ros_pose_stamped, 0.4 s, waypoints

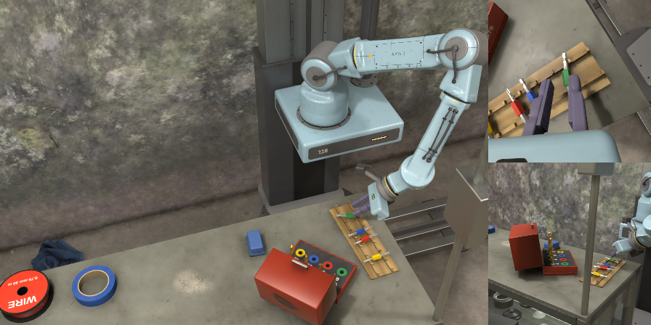R 392 -25 52, -24 -71 -67, -95 32 0, 21. Camera 1367 -521 1250, -71 14 -69, 25 96 -7
pose: {position: {x: 0.3917, y: -0.0249, z: 0.0520}, orientation: {x: 0.533, y: -0.741, z: 0.239, w: 0.332}}
gripper: {position: 0.0206}

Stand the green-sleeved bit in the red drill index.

pose: {position: {x: 0.3869, y: -0.0380, z: 0.0239}, orientation: {x: 0.531, y: -0.743, z: 0.240, w: 0.329}}
